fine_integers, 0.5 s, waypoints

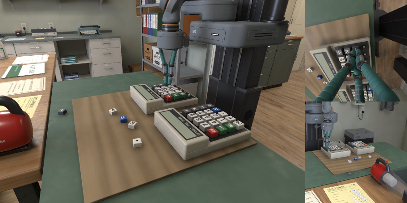R 298 19 69, 1 0 -100, -85 -53 -1, 3. Camera 663 676 328, -37 -83 -43, -91 41 0
29825,1863,6925,-27443,15210,-66,326

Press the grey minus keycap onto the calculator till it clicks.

29917,1094,6034,-27441,15220,-65,0
